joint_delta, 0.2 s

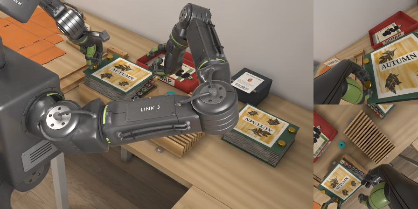R joints 119 56 -100 102 127 -83 133, 433 -157 1021, -6 89 -46, 3 -46 -89, 21, tips 15 29 124, 24 64 125, 6 65 125, -10 40 66, -21 39 60. L joints 127 23 -118 124 78 -76 115, 424 76 914, 0 0 -100, -96 -27 0, 13, tips 15 -33 124, 24 -62 125, 6 -60 125, -10 -40 59, -21 -40 53. Torso joints 301. Base. Camera -381 -716 1632, 66 43 -62, 59 -80 7

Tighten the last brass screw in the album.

R500501500501499501500499t500500500i500500499m500500500r500500499l500500500 L493599491538433641253487t500487496i499508498m500505497r500499498l500499499 B500500500
